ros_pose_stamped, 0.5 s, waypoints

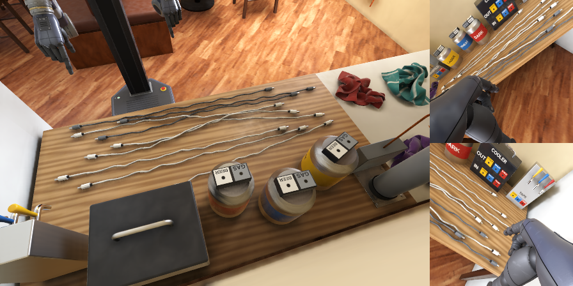R 562 -74 256, 0 0 -100, 100 0 0, 72, tips 15 -12 123, 15 105 124, 6 43 76, -10 40 69, -22 39 62. L 348 296 191, 0 0 -100, -100 0 0, 72, tips 15 12 123, 15 -106 124, 6 -43 74, -10 -40 66, -21 -39 60. Base. Camera 1300 226 736, -50 15 -85, 28 96 0
right_pose: {position: {x: 0.5625, y: -0.0739, z: 0.2559}, orientation: {x: 0.707, y: 0.707, z: -0.002, w: 0.000}}
right_gripper: {position: 0.0716}
right_thumb: {thumb_x: 0.0151, thumb_y: -0.0123, thumb_z: 0.1230}
right_index: {index_x: 0.0154, index_y: 0.1055, index_z: 0.1238}
right_middle: {middle_x: 0.0059, middle_y: 0.0432, middle_z: 0.0758}
right_ring: {ring_x: -0.0098, ring_y: 0.0396, ring_z: 0.0689}
right_little: {little_x: -0.0215, little_y: 0.0385, little_z: 0.0617}
left_pose: {position: {x: 0.3479, y: 0.2962, z: 0.1909}, orientation: {x: 0.707, y: -0.707, z: 0.000, w: 0.001}}
left_gripper: {position: 0.0717}
left_thumb: {thumb_x: 0.0151, thumb_y: 0.0123, thumb_z: 0.1230}
left_index: {index_x: 0.0154, index_y: -0.1056, index_z: 0.1238}
left_middle: {middle_x: 0.0062, middle_y: -0.0433, middle_z: 0.0742}
left_ring: {ring_x: -0.0097, ring_y: -0.0400, ring_z: 0.0662}
left_little: {little_x: -0.0215, little_y: -0.0392, little_z: 0.0597}
base: {forward: 0.0000, left: 0.0000, turn_left: 0.000}

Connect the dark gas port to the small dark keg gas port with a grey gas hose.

right_pose: {position: {x: 0.5620, y: -0.0750, z: 0.2560}, orientation: {x: 0.707, y: 0.707, z: -0.001, w: 0.000}}
right_gripper: {position: 0.0714}
right_thumb: {thumb_x: 0.0149, thumb_y: -0.0120, thumb_z: 0.1231}
right_index: {index_x: 0.0156, index_y: 0.1056, index_z: 0.1242}
right_middle: {middle_x: 0.0060, middle_y: 0.0433, middle_z: 0.0741}
right_ring: {ring_x: -0.0098, ring_y: 0.0401, ring_z: 0.0659}
right_little: {little_x: -0.0213, little_y: 0.0392, little_z: 0.0597}
left_pose: {position: {x: 0.3474, y: 0.2952, z: 0.1912}, orientation: {x: 0.707, y: -0.707, z: 0.000, w: 0.001}}
left_gripper: {position: 0.0714}
left_thumb: {thumb_x: 0.0150, thumb_y: 0.0120, thumb_z: 0.1231}
left_index: {index_x: 0.0156, index_y: -0.1057, index_z: 0.1242}
left_middle: {middle_x: 0.0063, middle_y: -0.0433, middle_z: 0.0741}
left_ring: {ring_x: -0.0098, ring_y: -0.0401, ring_z: 0.0660}
left_little: {little_x: -0.0213, little_y: -0.0392, little_z: 0.0597}
base: {forward: 0.0331, left: 0.0272, turn_left: 0.000}
